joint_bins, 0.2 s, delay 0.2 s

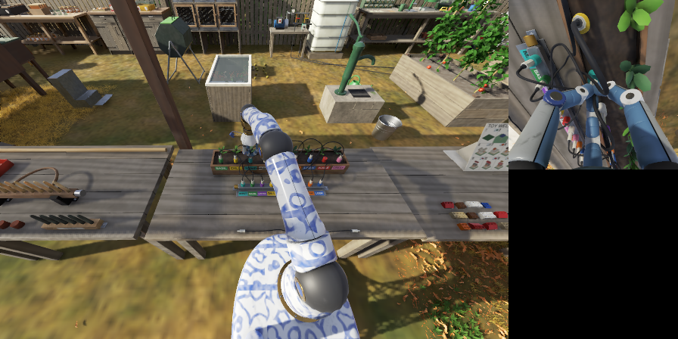R joints -17 62 -3 50 3 68 56, 666 170 158, 1 0 -100, 75 -66 1, 2, tips 0 -7 146, 8 3 146, -11 5 147. Torso joints 586. Base. Head 0 51. Camera 15 151 825, 63 0 -78, 0 -100 0

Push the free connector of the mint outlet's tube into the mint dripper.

128 129 128 128 128 127 128 0 128 128 128 128 128 128 128 128 128 128 128 128 128 128 128
